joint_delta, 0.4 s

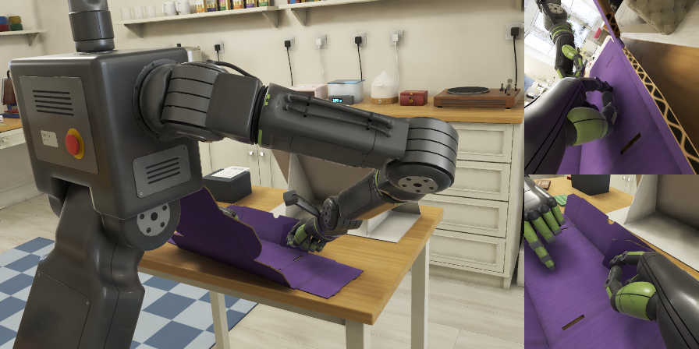R joints 63 56 -110 108 69 -6 29, 365 -103 821, -22 46 -86, 82 57 10, 0, tips 33 78 94, 30 109 121, 5 40 64, -10 38 58, -22 38 55. L joints 32 51 -74 104 105 -25 -90, 348 75 793, 28 -34 -90, 13 94 -32, 0, tips 33 -78 95, 29 -111 121, 5 -40 64, -10 -38 59, -22 -37 54. Torso joints 474. Base. Camera -434 -757 1335, 71 64 -29, 65 -75 -8

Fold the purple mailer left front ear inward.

R501500499500502501499500t500501500i499502499m500500500r500500500l500500500 L512498482497468505528500t500500500i501512504m500500500r500500500l500500501 B500500500
